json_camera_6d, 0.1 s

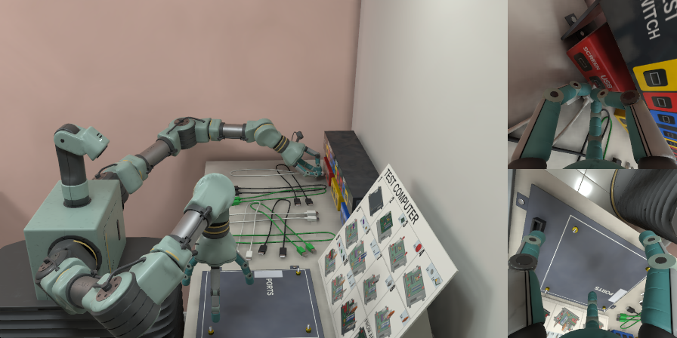R -80 266 1172, 0 91 41, -2 -41 91, 142, tips 0 -82 147, 71 41 147, -71 41 147. L 224 8 1878, 80 56 22, 60 -72 -35, 4, tips 0 5 141, 13 -3 144, -13 0 143. Base. Camera 805, 0 -91 -41
{"right": {"position": [-0.080, 0.266, 1.172], "rotation": [-1.000, 0.011, -0.022, -0.025, -0.409, 0.912], "gripper": 0.142, "thumb": [0.000, -0.082, 0.147], "index": [0.071, 0.041, 0.147], "middle": [-0.071, 0.041, 0.147]}, "left": {"position": [0.224, 0.008, 1.878], "rotation": [0.036, -0.415, 0.909, 0.602, -0.717, -0.351], "gripper": 0.004, "thumb": [0.000, 0.005, 0.141], "index": [0.013, -0.003, 0.144], "middle": [-0.013, 0.000, 0.143]}, "base": [0.000, 0.000, 0.000]}

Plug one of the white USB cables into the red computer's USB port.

{"right": {"position": [-0.079, 0.266, 1.172], "rotation": [-1.000, 0.011, -0.022, -0.025, -0.409, 0.912], "gripper": 0.142, "thumb": [0.000, -0.082, 0.147], "index": [0.071, 0.041, 0.147], "middle": [-0.071, 0.041, 0.147]}, "left": {"position": [0.228, 0.008, 1.877], "rotation": [0.036, -0.416, 0.909, 0.601, -0.717, -0.352], "gripper": 0.009, "thumb": [0.000, -0.005, 0.134], "index": [-0.014, 0.009, 0.125], "middle": [0.015, 0.006, 0.125]}, "base": [0.000, 0.000, 0.000]}
